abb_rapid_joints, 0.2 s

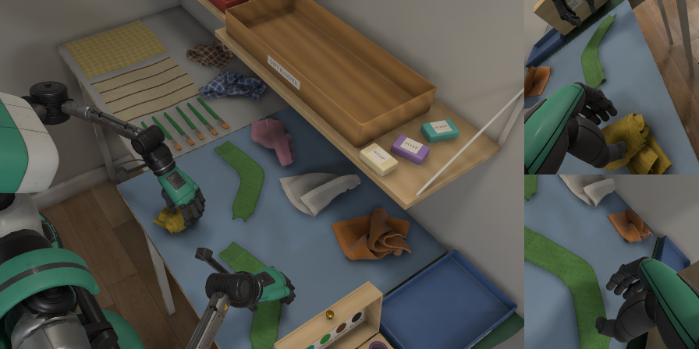R joints 68 96 -61 130 67 -52 37, 463 -326 83, 0 0 -100, 99 11 0, 42, tips 15 18 124, 21 75 125, 4 76 125, -13 76 122, -27 78 109. L joints 80 45 -76 117 80 -60 -8, 433 7 46, -1 2 -100, -23 97 2, 40, tips 15 -20 124, 21 -74 125, 4 -75 125, -12 -75 121, -28 -77 109. Torso joints 171. Base. Camera 144 -751 1092, 39 54 -75, 82 -58 1
T_ROB_R: MoveAbsJ [68.0,96.1,-60.9,130.2,67.4,-52.2,37.2], vmax, fine, tool0;
T_ROB_R: g_MoveTo 42.5;
T_ROB_R: Set_thumb [15.1,17.8,124.4];
T_ROB_R: Set_index [21.1,75.1,125.2];
T_ROB_R: Set_middle [4.1,75.6,125.0];
T_ROB_R: Set_ring [-12.8,75.8,121.8];
T_ROB_R: Set_little [-27.5,77.8,109.2];
T_ROB_L: MoveAbsJ [79.9,44.7,-75.5,117.2,79.9,-59.9,-7.8], vmax, fine, tool0;
T_ROB_L: g_MoveTo 39.9;
T_ROB_L: Set_thumb [14.8,-19.6,124.0];
T_ROB_L: Set_index [21.0,-74.5,125.3];
T_ROB_L: Set_middle [3.7,-74.5,125.2];
T_ROB_L: Set_ring [-12.4,-74.8,121.4];
T_ROB_L: Set_little [-27.9,-76.8,109.3];
Set_torso [170.5];
Set_base [0.0,0.0,0.0];

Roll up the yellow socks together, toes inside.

T_ROB_R: MoveAbsJ [67.9,96.2,-60.9,130.2,67.5,-52.2,37.1], vmax, fine, tool0;
T_ROB_R: g_MoveTo 42.6;
T_ROB_R: Set_thumb [15.4,18.4,124.4];
T_ROB_R: Set_index [21.1,75.8,125.2];
T_ROB_R: Set_middle [4.1,75.5,125.0];
T_ROB_R: Set_ring [-12.9,75.6,121.8];
T_ROB_R: Set_little [-27.5,77.6,109.2];
T_ROB_L: MoveAbsJ [82.8,40.0,-77.4,114.5,78.7,-66.4,-5.4], vmax, fine, tool0;
T_ROB_L: g_MoveTo 45.0;
T_ROB_L: Set_thumb [14.8,-16.4,124.0];
T_ROB_L: Set_index [21.0,-76.7,125.3];
T_ROB_L: Set_middle [3.7,-76.8,125.2];
T_ROB_L: Set_ring [-12.5,-77.7,121.4];
T_ROB_L: Set_little [-27.9,-79.7,109.3];
